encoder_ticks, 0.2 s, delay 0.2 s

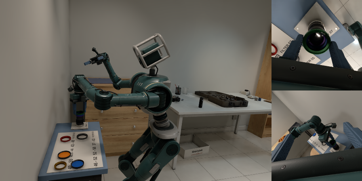R joints 58 57 -6 107 -62 70 6, 436 -227 401, 42 90 -14, 81 -44 -39, 110. L joints 90 15 -80 81 89 -100 -168, 497 33 99, 0 0 -100, -80 -59 0, 58. Torso joints 327. Base. Camera 369 1180 524, -19 -95 -23, -98 18 7
2710,2697,1979,3265,1342,2849,2122,110,3077,2223,1139,2964,3058,907,131,58,327,0,0,2048

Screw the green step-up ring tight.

2715,2697,1977,3263,1342,2850,2124,110,3083,2221,1135,2960,3063,906,510,73,325,0,0,2048
